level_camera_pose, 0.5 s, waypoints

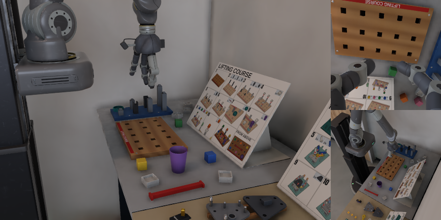R -65 258 1108, 0 100 0, -38 0 93, 36, tips 0 -30 176, 30 122 159, 0 29 178, -30 122 159. Base. Camera 1282, 0 32 95, 100 1 0
R484564527500600500462500593036t500500500i500500500m500500500r500500500 B500500500

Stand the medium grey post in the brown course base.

R483579571498600504468495594036i500504497r500504497
